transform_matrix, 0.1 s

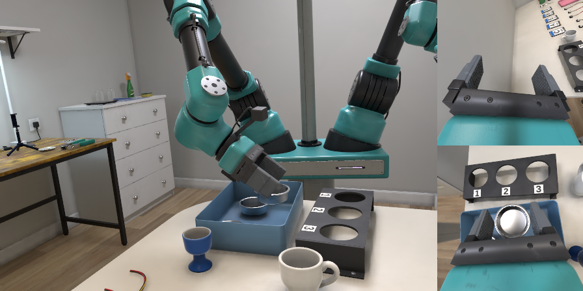R 647 -74 108, 8 79 -61, 99 -10 0, 69. L 509 318 322, 98 -7 -17, -16 -82 -56, 94. Camera 1321 -6 328, -95 -24 -21, -23 97 -9
right matrix: 0.064 0.995 0.077 0.647 0.611 -0.100 0.785 -0.074 0.789 -0.004 -0.614 0.108; gripper: 0.069
left matrix: 0.103 -0.156 0.982 0.509 -0.573 -0.816 -0.070 0.318 0.813 -0.556 -0.173 0.322; gripper: 0.094

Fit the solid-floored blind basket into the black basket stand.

right matrix: 0.090 0.990 0.109 0.627 0.607 -0.141 0.782 -0.052 0.789 -0.004 -0.614 0.132; gripper: 0.063
left matrix: 0.103 -0.156 0.982 0.509 -0.573 -0.816 -0.069 0.318 0.813 -0.556 -0.173 0.322
